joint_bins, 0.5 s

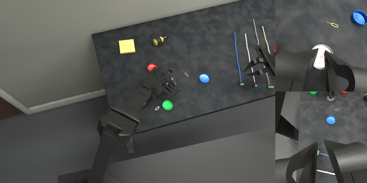R joints 17 8 114 43 52 67, 410 -251 919, 5 57 -82, 96 19 19, 16. L joints 41 41 83 26 27 139, 485 53 813, 26 -48 -84, -88 -48 1, 14. Camera 56 298 1804, 38 -8 -92, -22 -98 -1

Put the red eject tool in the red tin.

128 128 128 128 128 128 61 128 128 129 129 127 126 0
